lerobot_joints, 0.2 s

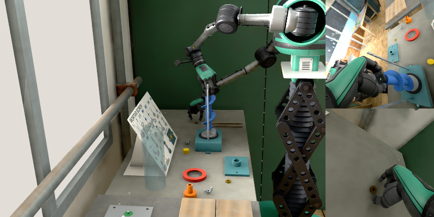R joints 23 24 -41 57 3 -37 54, 524 -260 31, 0 0 -100, 97 -25 0, 26, tips 15 18 124, 15 75 125, 6 43 74, -10 40 66, -21 39 59. L joints 96 -4 -133 61 130 -95 171, 408 38 280, -19 -13 -97, 57 -82 0, 22, tips 15 -28 124, 24 -65 125, 6 -65 125, -10 -41 63, -21 -39 57. Torso joints 443. Base. Camera 165 1783 795, 25 -91 -32, -97 -25 -5
{"right_j1.pos": 23.0, "right_j2.pos": 23.6, "right_j3.pos": -40.7, "right_j4.pos": 56.8, "right_j5.pos": 3.4, "right_j6.pos": -37.4, "right_j7.pos": 53.8, "right_grip.pos": 27, "right_thumb_x.pos": 15.0, "right_thumb_y.pos": 18.3, "right_thumb_z.pos": 124.5, "right_index_x.pos": 14.9, "right_index_y.pos": 75.2, "right_index_z.pos": 124.9, "right_middle_x.pos": 6.3, "right_middle_y.pos": 43.4, "right_middle_z.pos": 74.0, "right_ring_x.pos": -9.6, "right_ring_y.pos": 40.1, "right_ring_z.pos": 65.8, "right_little_x.pos": -21.1, "right_little_y.pos": 39.5, "right_little_z.pos": 59.5, "left_j1.pos": 96.4, "left_j2.pos": -4.0, "left_j3.pos": -133.4, "left_j4.pos": 60.9, "left_j5.pos": 130.0, "left_j6.pos": -94.8, "left_j7.pos": 170.9, "left_grip.pos": 23, "left_thumb_x.pos": 15.1, "left_thumb_y.pos": -27.7, "left_thumb_z.pos": 124.1, "left_index_x.pos": 23.6, "left_index_y.pos": -64.6, "left_index_z.pos": 125.0, "left_middle_x.pos": 5.9, "left_middle_y.pos": -65.0, "left_middle_z.pos": 125.1, "left_ring_x.pos": -9.9, "left_ring_y.pos": -40.5, "left_ring_z.pos": 63.3, "left_little_x.pos": -21.4, "left_little_y.pos": -39.3, "left_little_z.pos": 56.8, "t1.pos": 443.0, "forward.pos": 0.0, "left.pos": 0.0, "turn_left.pos": 0.0}

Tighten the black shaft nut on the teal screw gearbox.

{"right_j1.pos": 22.8, "right_j2.pos": 24.1, "right_j3.pos": -40.6, "right_j4.pos": 58.0, "right_j5.pos": 3.6, "right_j6.pos": -38.1, "right_j7.pos": 53.8, "right_grip.pos": 27, "right_thumb_x.pos": 15.3, "right_thumb_y.pos": 18.5, "right_thumb_z.pos": 124.4, "right_index_x.pos": 14.9, "right_index_y.pos": 75.4, "right_index_z.pos": 124.8, "right_middle_x.pos": 6.3, "right_middle_y.pos": 43.7, "right_middle_z.pos": 73.8, "right_ring_x.pos": -9.6, "right_ring_y.pos": 40.2, "right_ring_z.pos": 65.4, "right_little_x.pos": -21.6, "right_little_y.pos": 39.5, "right_little_z.pos": 59.6, "left_j1.pos": 95.0, "left_j2.pos": -2.6, "left_j3.pos": -126.7, "left_j4.pos": 66.4, "left_j5.pos": 113.9, "left_j6.pos": -97.9, "left_j7.pos": 161.8, "left_grip.pos": 7, "left_thumb_x.pos": 15.9, "left_thumb_y.pos": -40.6, "left_thumb_z.pos": 120.5, "left_index_x.pos": 22.6, "left_index_y.pos": -56.6, "left_index_z.pos": 123.0, "left_middle_x.pos": 5.9, "left_middle_y.pos": -57.0, "left_middle_z.pos": 122.1, "left_ring_x.pos": -9.9, "left_ring_y.pos": -40.5, "left_ring_z.pos": 60.3, "left_little_x.pos": -20.4, "left_little_y.pos": -40.3, "left_little_z.pos": 54.8, "t1.pos": 439.5, "forward.pos": 0.1, "left.pos": 0.0, "turn_left.pos": 0.0}
